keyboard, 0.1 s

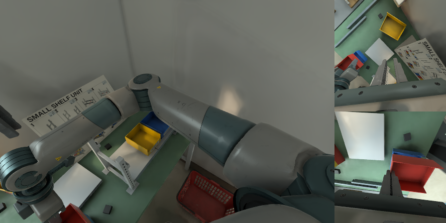R -344 553 76, -15 96 -22, 83 0 -56, 2. L -479 356 275, 0 100 0, -44 0 90, 22. Base. Head -26 45. Camera 703, 0 70 71, 100 0 0

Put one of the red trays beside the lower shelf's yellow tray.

R> d5 r18 w12 x2
